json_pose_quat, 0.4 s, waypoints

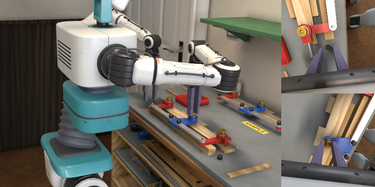R 440 -47 88, 0 0 -100, -98 -20 0, 24. L 379 216 70, 0 0 -100, -100 -1 0, 34. Base. Camera -373 -1205 623, 42 85 -32, 90 -43 3
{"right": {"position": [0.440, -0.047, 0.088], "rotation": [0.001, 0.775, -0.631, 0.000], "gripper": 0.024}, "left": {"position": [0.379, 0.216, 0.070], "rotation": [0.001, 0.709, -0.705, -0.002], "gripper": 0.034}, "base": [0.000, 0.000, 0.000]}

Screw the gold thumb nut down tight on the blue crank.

{"right": {"rotation": [0.001, 0.762, -0.648, 0.000], "gripper": 0.039}, "left": {"position": [0.379, 0.216, 0.069]}}
